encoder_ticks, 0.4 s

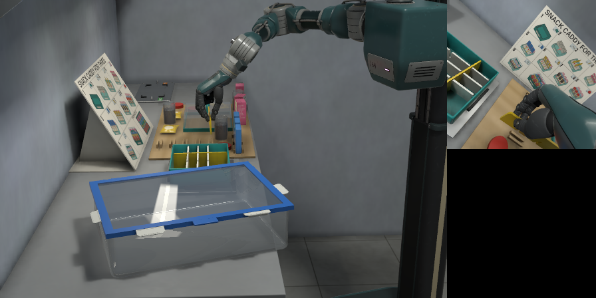R joints 82 67 -94 120 46 -69 75, 523 -236 120, 0 0 -100, 98 -20 0, 0, tips 15 41 125, 24 55 125, 6 54 126, -9 40 59, -21 40 53. Torso joints 685. Base. Camera 976 1500 644, -26 -91 -33, -96 28 -2
2983,2807,981,3410,2567,1265,2899,0,15,41,125,24,55,125,6,54,126,-9,40,59,-21,40,53,685,0,0,2048

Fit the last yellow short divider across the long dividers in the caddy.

3021,2779,974,3401,2640,1354,2724,0,17,60,117,22,46,122,5,45,121,-10,41,57,-21,41,51,686,0,0,2048
